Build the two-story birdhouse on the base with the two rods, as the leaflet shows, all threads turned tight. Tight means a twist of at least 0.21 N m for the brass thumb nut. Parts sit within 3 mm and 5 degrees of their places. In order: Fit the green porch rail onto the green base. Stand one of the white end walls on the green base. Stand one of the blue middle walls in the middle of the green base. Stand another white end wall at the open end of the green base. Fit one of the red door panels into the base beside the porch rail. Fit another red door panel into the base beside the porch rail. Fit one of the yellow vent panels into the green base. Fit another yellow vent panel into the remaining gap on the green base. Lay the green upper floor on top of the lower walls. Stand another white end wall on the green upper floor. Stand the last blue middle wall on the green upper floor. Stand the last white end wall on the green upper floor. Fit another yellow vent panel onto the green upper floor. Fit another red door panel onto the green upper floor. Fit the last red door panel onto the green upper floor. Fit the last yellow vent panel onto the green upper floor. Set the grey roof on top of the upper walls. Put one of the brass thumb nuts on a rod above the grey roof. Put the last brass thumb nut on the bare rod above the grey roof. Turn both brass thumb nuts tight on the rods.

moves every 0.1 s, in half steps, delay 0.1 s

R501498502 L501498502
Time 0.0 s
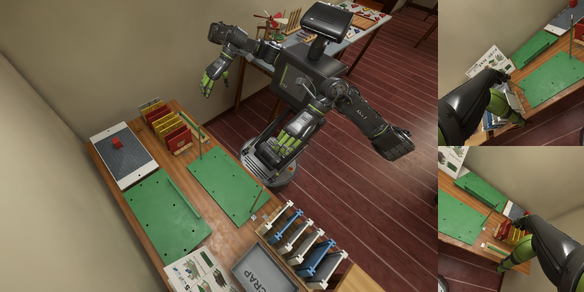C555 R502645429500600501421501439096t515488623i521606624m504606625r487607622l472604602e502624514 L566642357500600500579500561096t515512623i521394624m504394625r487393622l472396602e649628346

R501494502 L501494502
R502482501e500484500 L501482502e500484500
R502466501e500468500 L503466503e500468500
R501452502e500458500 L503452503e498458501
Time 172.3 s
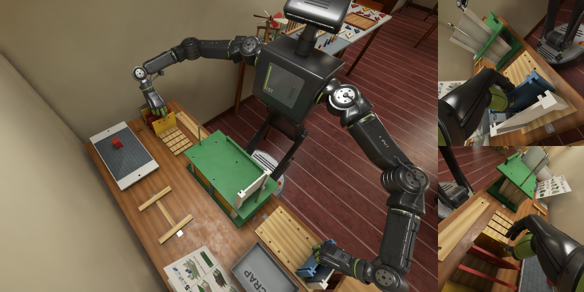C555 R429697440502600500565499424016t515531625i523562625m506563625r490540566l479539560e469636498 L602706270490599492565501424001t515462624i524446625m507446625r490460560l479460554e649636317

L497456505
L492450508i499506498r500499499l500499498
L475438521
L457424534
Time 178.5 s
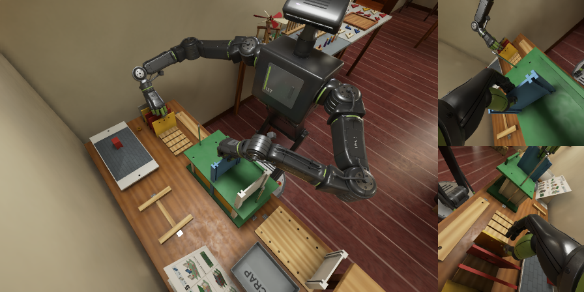C555 R429697440502600500565498424016t515531625i523562625m506563625r490540566l479539560e469636498 L513670354487599493565504424001t515462624i524446625m506446625r490458556l478458551e603631310

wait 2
Lt500494498i499504499m500503499
L504496499t499500500i500501500m500501500
Lt500502500i500498500m500498500
L502492499t500504500i500496500m500496500
L502478501t500508500i501490500m500490500r500501502l500501501
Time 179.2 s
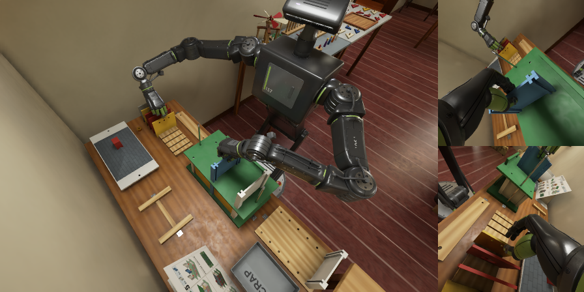C555 R429697440502600500565498424016t515531625i523562625m506563625r490540566l479539560e469636498 L513670354487599493565503424004t515464624i524445626m506445626r490458556l478458551e603631310

L504464501t500507500i500492500m500492500r501503503l501503503
L504458499500498500500t500504500r500501506l501502505
L507460494500496500500r500500504
L514470476500484500500r500501503l500500502e521476494
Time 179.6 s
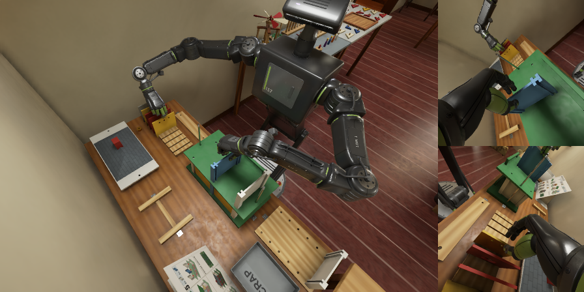C555 R429697440502600500565498424016t515531625i523562625m506563625r490540566l479539560e469636498 L513665354487599493565504424019t515471624i524436626m506436625r490460559l478461553e603629310

L525480452500468500500r500500502l500500502
L536486424498450501500r500500502
L547488405498436501500r500500502
L553490395499430502500r500500502l501500502
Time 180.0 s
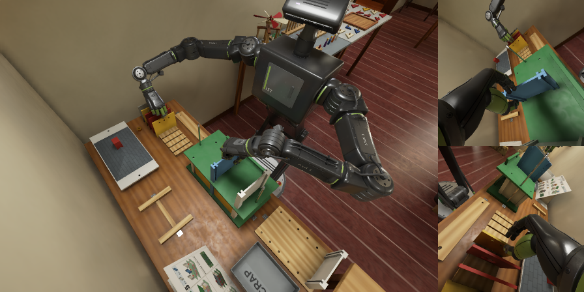C555 R429697440502600500565498424016t515531625i523562625m506563625r490540566l479539560e469636498 L518659344489599490581503441020t515471624i524436626m506436625r490460563l478461557e612624309

L555494396496428501500r500500502
L556498400496426499500
L559502402496426499500l500500501
L565510408496426499500
